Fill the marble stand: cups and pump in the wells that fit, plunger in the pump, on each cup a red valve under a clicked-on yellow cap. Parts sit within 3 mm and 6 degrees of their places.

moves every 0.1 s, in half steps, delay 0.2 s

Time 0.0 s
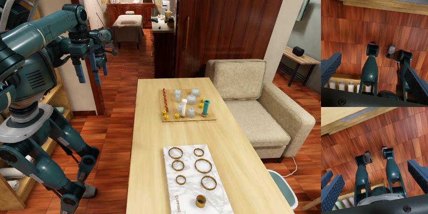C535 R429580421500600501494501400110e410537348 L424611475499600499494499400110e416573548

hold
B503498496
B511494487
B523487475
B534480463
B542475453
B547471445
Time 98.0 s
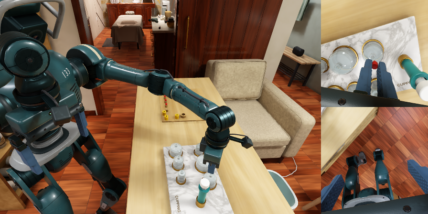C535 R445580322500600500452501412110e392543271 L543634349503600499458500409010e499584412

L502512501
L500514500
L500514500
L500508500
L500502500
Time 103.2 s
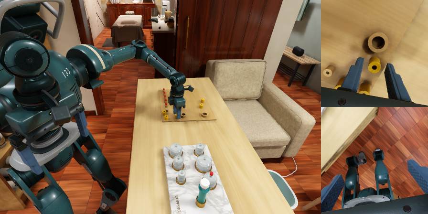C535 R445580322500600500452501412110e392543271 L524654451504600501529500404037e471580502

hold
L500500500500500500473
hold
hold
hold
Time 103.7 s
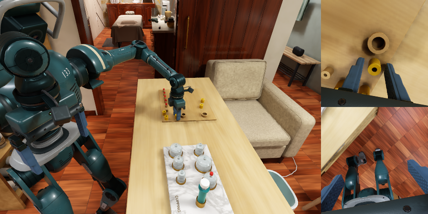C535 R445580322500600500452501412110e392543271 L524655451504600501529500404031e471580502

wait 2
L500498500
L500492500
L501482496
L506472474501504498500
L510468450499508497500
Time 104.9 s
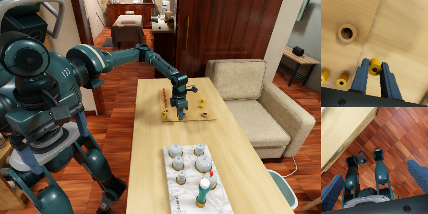C535 R445580322500600500452501412110e392542271 L527647436509600500519498402020e478583496

L521472399498524489500
L522474397499524487500
L520474396499524487500
L520472398501524487500
L521472399499524487500e536496422
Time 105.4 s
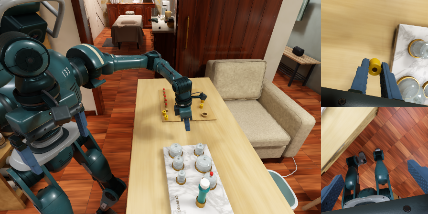C535 R445580322500600500452501412110e392542271 L533640408520598496496497400020e492588479

L520474398499524487500
L520476398499524487500
L520482396498524489500
L520486396498524489500
L518494402500520489500
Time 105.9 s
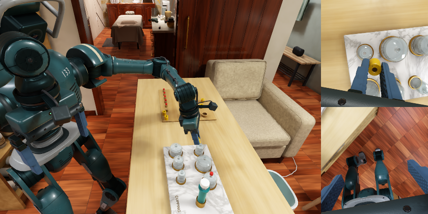C535 R445580322500600500452501412110e392542271 L538633380529595490473498404020e501588457

L516502412499514491500
L514508428498508495500e502498432
L510514446e499498446
L507516466
L502516484
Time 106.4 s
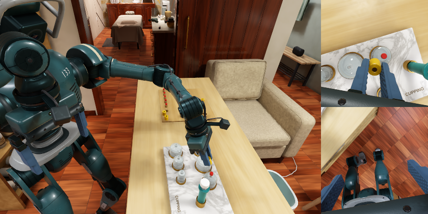C535 R445580322500600500452501412110e392542271 L543632355534593484458500409020e503588435

L502510494
hold
L499500502
hold
hold
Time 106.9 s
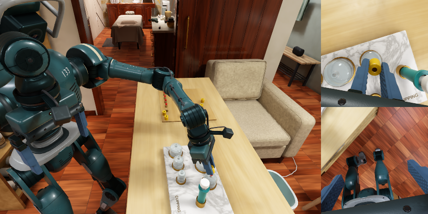C535 R445580322500600500452501412110e392542271 L544635350534593484458500409020e503589430

hold
L504504501
L506508502
L504514501
L502514501
L501510498
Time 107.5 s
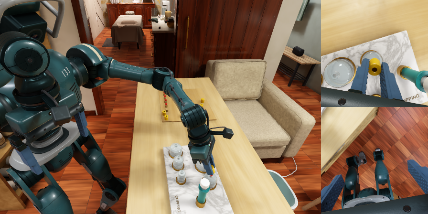C535 R445580322500600500452501412110e392542271 L544636350534593484458500409020e503589430

L500506500
L497504501
L495502502
L495504502
L500508500
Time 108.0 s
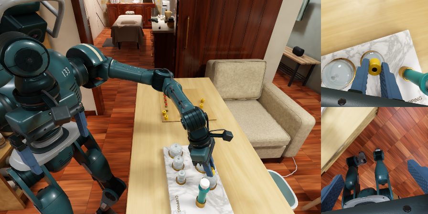C535 R445580322500600500452501412110e392542271 L544638350534593484458500409020e503590431

L503508497
L506504496502500501500
L507506498506500511500
L507508498510500519500
L505508498512500524500
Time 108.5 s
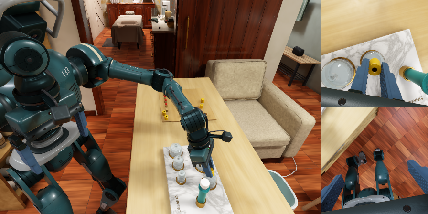C535 R445580322501600500452501412110e392542271 L544639350533593485458500409020e502590429

L504506500515498527500
L504504500515498529500
L503502499513500527500
L500500500507500515500
hold
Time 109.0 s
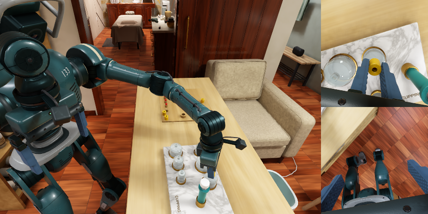C535 R445580322500600500452501412110e392542271 L545641350511599495458500409020e500588417

hold
hold
hold
L497506501
L496512500
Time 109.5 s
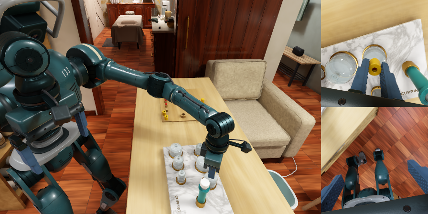C535 R445580322500600500452501412110e392542271 L545641350504600498458500409020e499587412

L497516501
L498520499
L500528500
L500534500
L500536500
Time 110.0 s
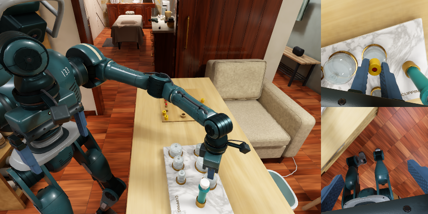C535 R445580322501600500452501412110e392542271 L544642350504600498458500409020e499588413

hold
hold
hold
L497518501
L497508501
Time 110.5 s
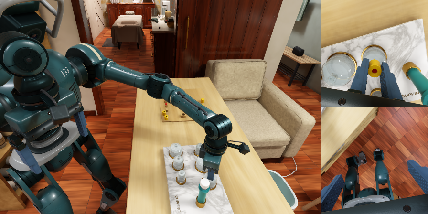C535 R445580322501600500452501412110e392542271 L544643350505600497458499409020e499589413

L497500501
L497494501
L497492501
hold
hold
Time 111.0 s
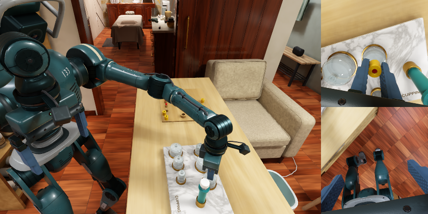C535 R445580322500600500452501412110e392542271 L544642350504600498458500409020e499588413

hold
L500504500
L500506500
L500506500
L500502500500500500512
hold
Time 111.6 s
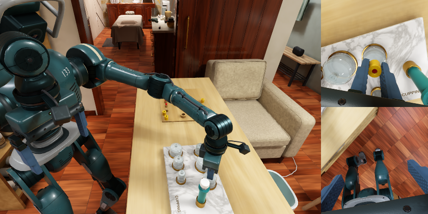C535 R445580322500600500452501412110e392542271 L544643350504600498458500409020e499588413

hold
hold
L500496500
L500476500
L499454504
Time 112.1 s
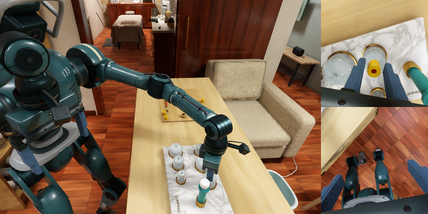C535 R445580322500600500452501412110e392542271 L544643350504600498458500409032e499588413

L492452527500498500500e516478536
L486464554501494503500e520484572
L479478582501488503500e519502597
L474488597499484502500e515508613
L470496606499480502500e505514615
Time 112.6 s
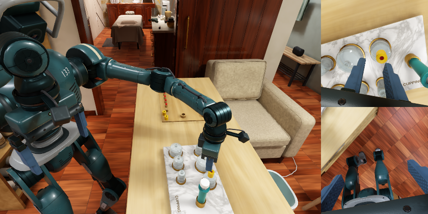C535 R445580322500600501452501412110e392542271 L542633356504600498460500408032e502584421

L469504608500480504500e493516613
L470508606500480504500e486508610
L470514606499480502500
L470514606499480502500
L473514605501480503500
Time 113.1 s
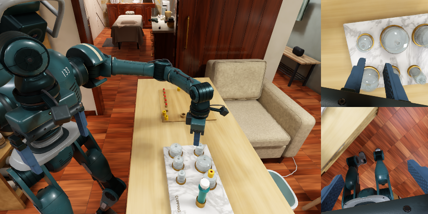C535 R445580322500600501452501412110e392542271 L535632384503600499476500403032e502587452

L471516604500480504500
L471514604500480504500
L473514605499480502500
L471514604499480502500
L471514604501480503500
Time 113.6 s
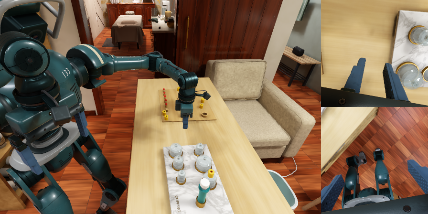C535 R445580322500600501452501412110e392542271 L527635413502600499495499400032e492587479

L471514604501480503500
L473514605499480502500
L473512605499480502500
L471512604501480503500
L472514603501482503500
